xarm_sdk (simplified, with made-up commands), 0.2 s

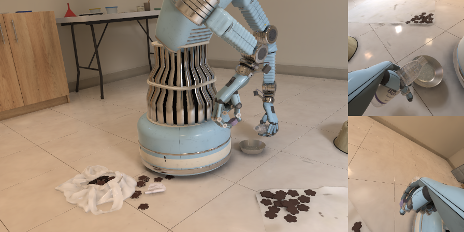R 450 -204 360, 22 29 -93, -53 -77 -36, 22, tips 15 70 128, 25 108 129, 6 108 129, -9 65 58, -21 62 51. L 216 371 74, -64 -21 -74, -76 24 60, 17, tips 15 -64 128, 25 -102 127, 6 -92 128, -11 -109 122, -28 -126 107. Camera 1053 -1039 739, -69 64 -32, 70 71 -7
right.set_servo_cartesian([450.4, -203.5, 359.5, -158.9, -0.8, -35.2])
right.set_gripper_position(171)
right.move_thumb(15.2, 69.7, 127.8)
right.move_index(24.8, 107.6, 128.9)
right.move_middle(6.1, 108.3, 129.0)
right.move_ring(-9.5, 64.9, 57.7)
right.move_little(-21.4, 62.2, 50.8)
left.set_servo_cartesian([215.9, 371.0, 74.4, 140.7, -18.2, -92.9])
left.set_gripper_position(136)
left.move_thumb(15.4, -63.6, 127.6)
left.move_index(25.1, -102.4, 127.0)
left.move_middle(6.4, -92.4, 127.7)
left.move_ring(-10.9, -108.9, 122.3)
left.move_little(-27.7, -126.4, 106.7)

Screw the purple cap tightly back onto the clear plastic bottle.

right.set_servo_cartesian([450.5, -203.6, 359.5, -158.9, -0.8, -35.2])
right.set_gripper_position(51)
right.move_thumb(17.6, 87.5, 121.8)
right.move_index(23.2, 95.7, 126.7)
right.move_middle(6.2, 96.6, 126.0)
right.move_ring(-10.0, 64.6, 58.0)
right.move_little(-20.7, 62.2, 50.5)
left.set_servo_cartesian([240.3, 329.7, 98.1, 143.4, -27.5, -95.5])
left.set_gripper_position(18)
left.move_thumb(16.4, -75.5, 125.7)
left.move_index(24.1, -94.2, 126.1)
left.move_middle(6.1, -85.8, 125.6)
left.move_ring(-11.0, -108.5, 122.0)
left.move_little(-27.7, -126.2, 106.7)
